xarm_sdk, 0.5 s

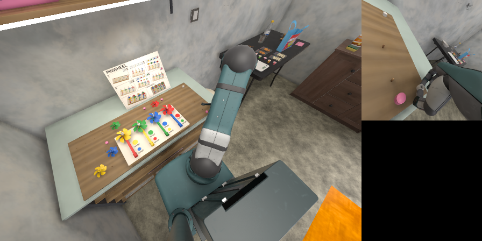R 397 -368 12, 0 0 -100, 65 -76 0, 3, tips 18 33 106, 19 59 108, 7 43 71. Base. Camera 1 138 752, 48 -27 -84, -49 -87 0
arm.set_servo_cartesian([396.9, -368.4, 11.5, -180.0, 0.0, 40.7])
arm.set_gripper_position(27)
arm.move_thumb(17.8, 33.0, 105.6)
arm.move_index(18.5, 58.7, 107.9)
arm.move_middle(6.7, 43.4, 70.5)
base.move(0.0, 0.0, 0.0)

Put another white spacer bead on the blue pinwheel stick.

arm.set_servo_cartesian([396.9, -368.3, 29.2, -180.0, -0.1, 40.8])
arm.set_gripper_position(3)
arm.move_thumb(17.7, 33.6, 104.8)
arm.move_index(18.7, 56.1, 106.5)
arm.move_middle(6.7, 43.4, 67.1)
